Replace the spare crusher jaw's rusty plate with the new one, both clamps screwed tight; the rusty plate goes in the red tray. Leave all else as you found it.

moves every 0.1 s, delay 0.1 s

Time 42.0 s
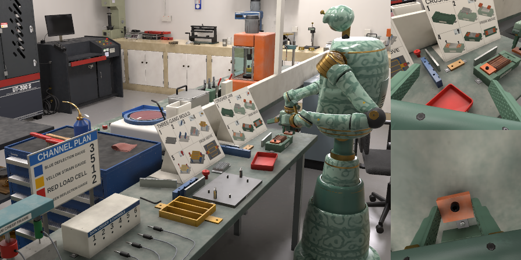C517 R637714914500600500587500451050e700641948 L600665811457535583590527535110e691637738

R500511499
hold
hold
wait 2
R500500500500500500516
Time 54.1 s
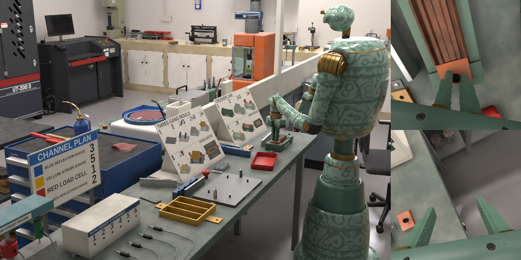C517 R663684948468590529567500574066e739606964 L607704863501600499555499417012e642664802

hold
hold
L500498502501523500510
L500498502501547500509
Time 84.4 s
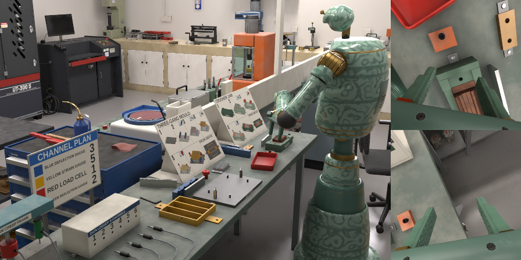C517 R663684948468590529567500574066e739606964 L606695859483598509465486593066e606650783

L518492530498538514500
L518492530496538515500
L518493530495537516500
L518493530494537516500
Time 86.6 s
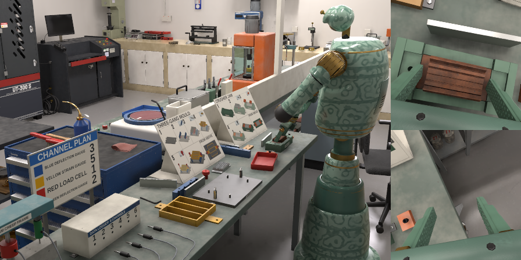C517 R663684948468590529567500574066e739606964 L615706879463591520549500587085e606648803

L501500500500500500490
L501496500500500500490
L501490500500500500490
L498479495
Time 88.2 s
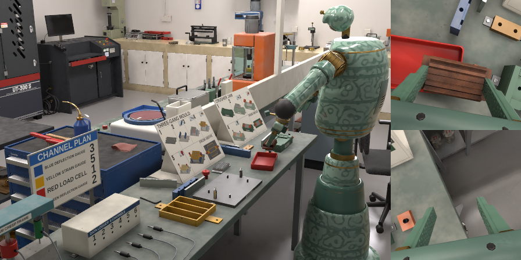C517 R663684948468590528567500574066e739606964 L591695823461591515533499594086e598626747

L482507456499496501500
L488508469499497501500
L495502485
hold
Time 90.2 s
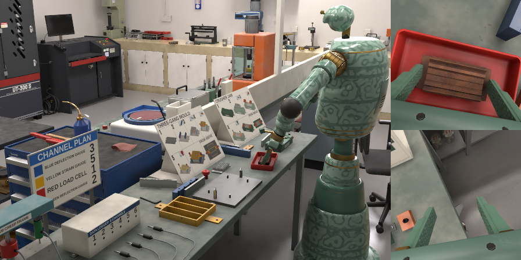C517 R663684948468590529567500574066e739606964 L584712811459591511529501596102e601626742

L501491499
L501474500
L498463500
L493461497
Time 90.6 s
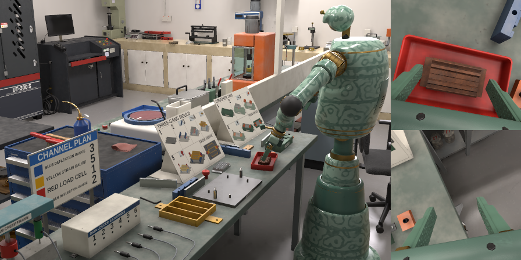C517 R663684948468590529567500574066e739606964 L584703811459591512529501596102e601621739

L482468493500501500500
L468481487500503499500
L457491483500504499500
L454496482500504500500
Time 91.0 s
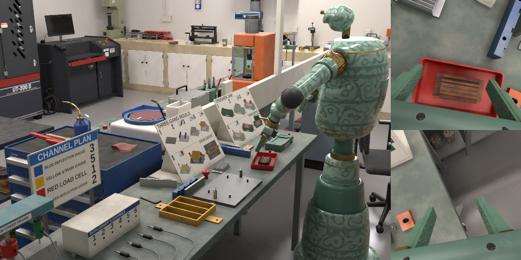C517 R663684948468590529567500574066e739606964 L571693806460591513533500595102e600611734

L454498482500504500500
L454498482500504500500
L454497482500505500500
L454497481500505501500
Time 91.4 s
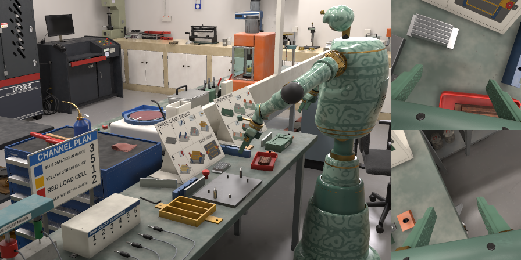C517 R663684948468590529567500574066e739606964 L549692797462591516540500592102e600607733

L453498481500504501500
L453498482500504500500
L465498486500503500500
L484498493500502501500
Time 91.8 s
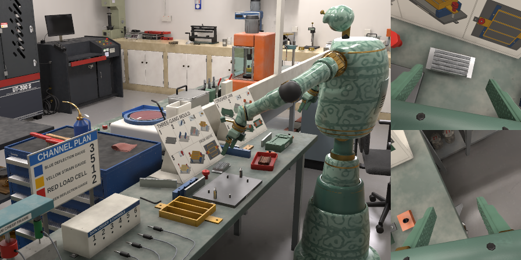C517 R663684948468590529567500574066e739606964 L532692791463591519544500590102e597607736

hold
L501499500
hold
hold
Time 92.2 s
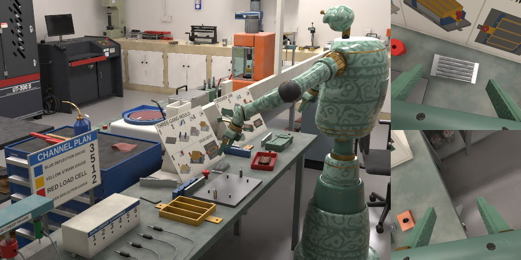C517 R663684948468590529567500574066e739606964 L532691791462591519544500590102e597607736

L500516501
L499532503e494514513
L498537504
L498533504500499500500
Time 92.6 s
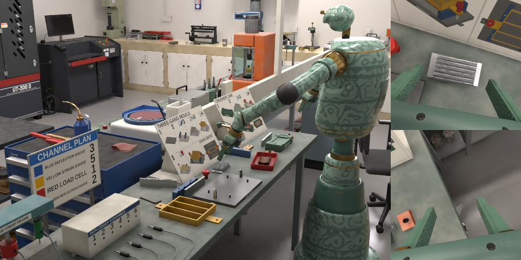C517 R663684948468590529567500574066e739606964 L531702792462591519544500590102e595612740

L498526503
L496517502
L495513502
L496511502
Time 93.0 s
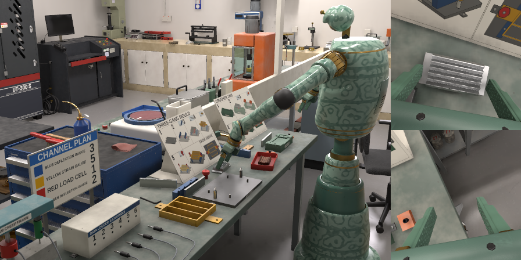C517 R663684948468590529567500574066e739606964 L529711793462591518544500590102e594618746

L498507501
hold
hold
hold
L499500500500500500460
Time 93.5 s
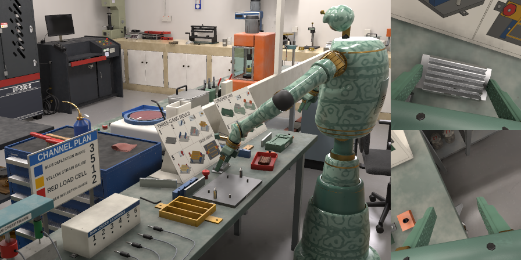C517 R663684948468590529567500574066e739606964 L529713794462591518544500590102e593619747

L499500500500500500460
L500500500500500500460
L500500500500500500490
L500492500500500500490
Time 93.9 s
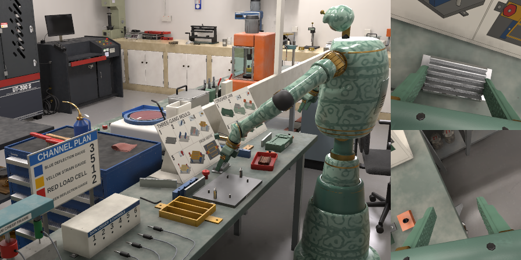C517 R663684948468590529567500574066e739606964 L529713794462591518544500590086e593619747

L500478500500500500490
L500460502
L505446506
L514450515
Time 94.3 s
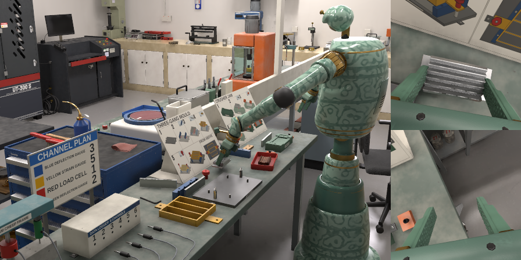C517 R663684948468591529567500574066e739606964 L530700794463591518544500590086e594612741

L525468527501501501500
L534485537
L538492540
L540494541501501500500
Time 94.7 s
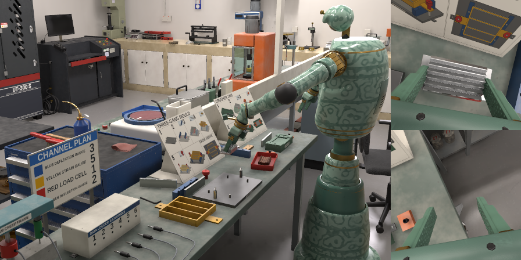C517 R663684948469591529567500574066e739606964 L543692808462591518544500590086e595610740

L540495541
L539496540500501500500
L539496540
L540496540501502501500
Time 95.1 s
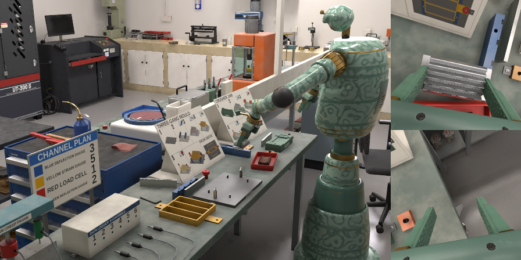C517 R663684948469591529567500574066e739606964 L560692825463591518545501589086e592617748

L540497539e493517527
L540497539
L539496539
L540496539500501500500
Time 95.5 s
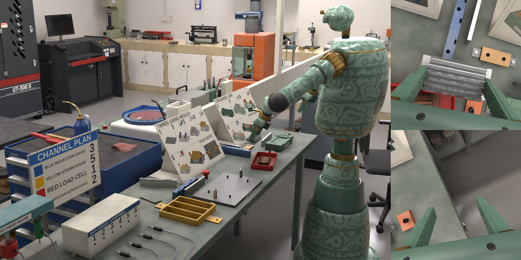C517 R663684948469591529567500574066e739606964 L579691844462591519546500589086e590626761

L540496539
L540496539501502500500
L540497539
L540497539
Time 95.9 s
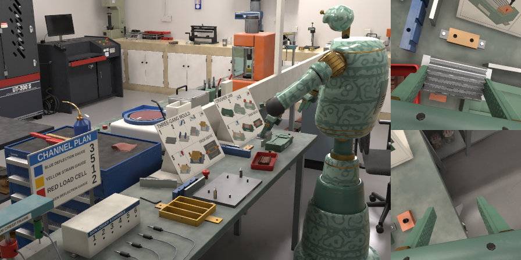C517 R663684948469591529567500574066e739606964 L594691859463591520547500588086e591635780

L540496539501501500500
L539498538
L537501536501501500500
L529508528
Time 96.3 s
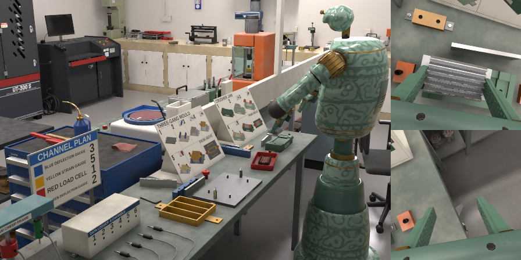C517 R663684948469591529567500574066e739606964 L613693877463591521548500588086e599643799

L517519515
L507521505500501500500
hold
L500500498
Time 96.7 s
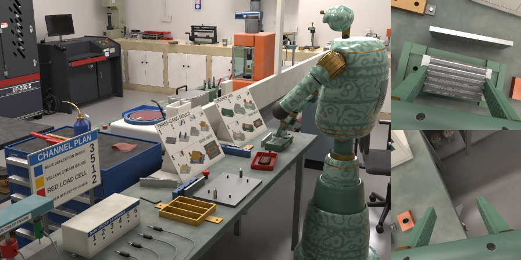C517 R663684948468591529567500574066e739606964 L615700880464591521549500587086e603645804

hold
hold
hold
L499502500504500501500
L499507501507499502500
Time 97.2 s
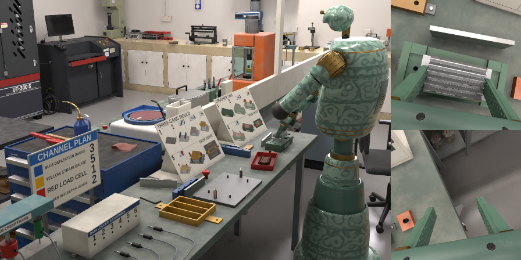C517 R663684948468591528567500574066e739606964 L615701880463590523549498587086e603645803

L500505499507499502500
L501501498507500502500
L501500499
hold
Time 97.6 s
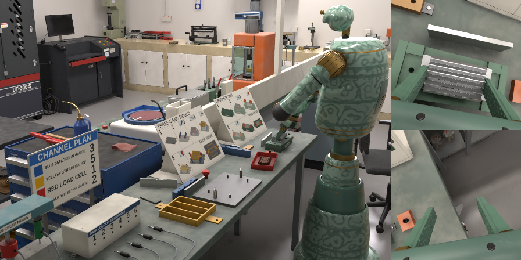C517 R663684948468591528567500574066e739606964 L615703880461587530549491587086e603646800

L500499499
L500498498
L501498497
L502497497
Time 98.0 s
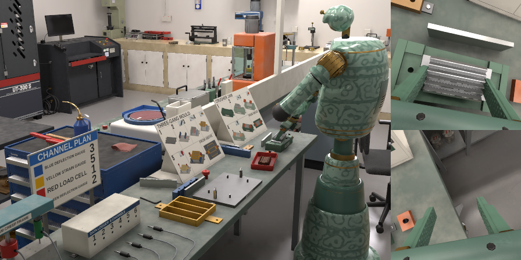C517 R663684948468591528567500574066e739606964 L615704879461587530549492587086e603646799

L502498497499500501500
L501499498498500502500
L501499499497500502500
L501500499496500502500
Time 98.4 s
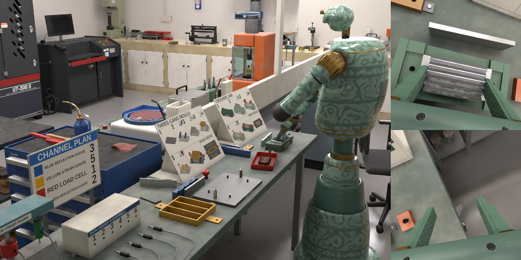C517 R663684948468591528567500574066e739606964 L615704879460587528549495587086e603647800

L501499499496499502500
L502499499497500502500
L502499499498500500500
L501500500498500498500
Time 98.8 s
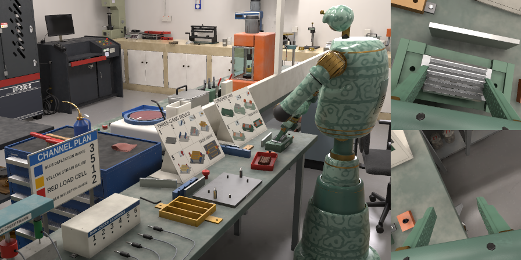C517 R663684948468591528567500574066e739606964 L615705879458587524549500587086e605647803

L501501500498500497500
L501500500499500497500
L501499500499500497500
L501499500
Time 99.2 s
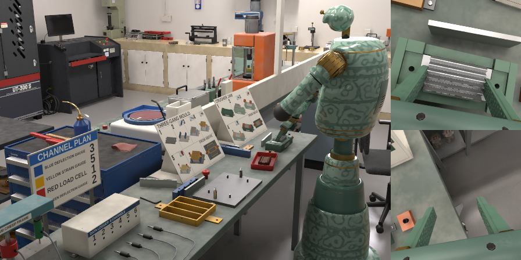C517 R663684948468591528567500574066e739606964 L615706879462590521549500587086e604647803

L501499500
L500499500
hold
hold
L500501500500500500510
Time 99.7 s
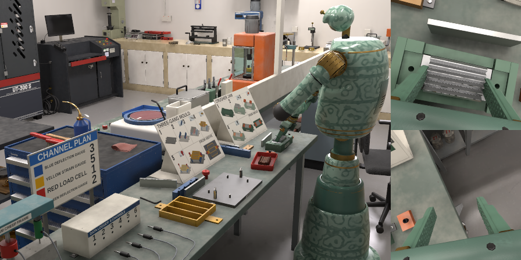C517 R663684948468591529567500574066e739606964 L615706879463591521549500587086e604647803

hold
L500501500
hold
L499493498501498499500
L497477495502494498500
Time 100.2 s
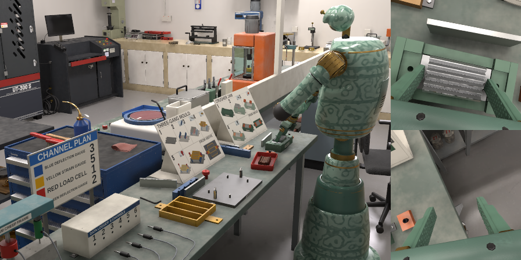C517 R663684948468591528567500574066e739606964 L615705879464591521548499588096e604647803

L493475488503485494500
L489489477505474488500
L486500470506466485500
L484504468505462484500
